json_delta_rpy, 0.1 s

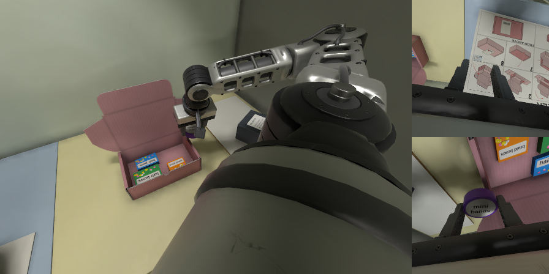R 324 -405 123, 26 -21 -94, 61 79 -1, 57. L 407 162 262, 28 -20 -94, 57 82 0, 40. Base. Head -60 45. Camera 81 -70 503, 35 -61 -71, -87 -50 0

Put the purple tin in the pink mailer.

{"right": {"position": {"x": 17.2, "y": 15.2, "z": -5.4}, "rotation": {"roll": -0.5, "pitch": -0.7, "yaw": 1.5}, "grip": 0.50}}
